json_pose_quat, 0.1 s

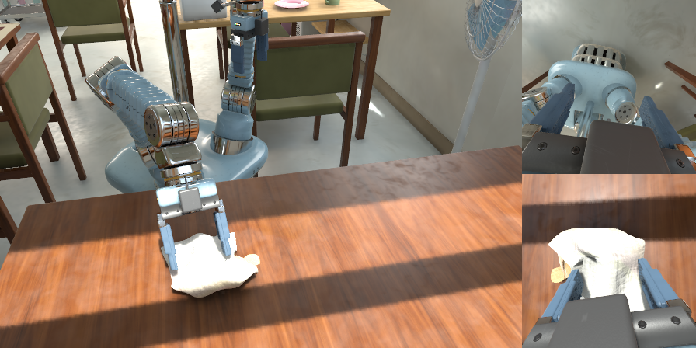R 558 -563 792, 46 -34 -82, -58 -81 0, 80. L 308 -58 915, 0 0 -100, 0 -100 0, 94. Camera 916 -896 1304, -46 66 -59, 83 56 -1
{"right": {"position": [0.558, -0.563, 0.792], "rotation": [0.093, 0.908, -0.292, 0.286], "gripper": 0.080}, "left": {"position": [0.308, -0.058, 0.915], "rotation": [0.001, -1.000, 0.000, 0.001], "gripper": 0.094}}

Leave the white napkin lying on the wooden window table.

{"right": {"position": [0.546, -0.554, 0.822], "rotation": [0.092, 0.908, -0.294, 0.286], "gripper": 0.079}, "left": {"rotation": [0.000, -1.000, 0.000, 0.000]}}
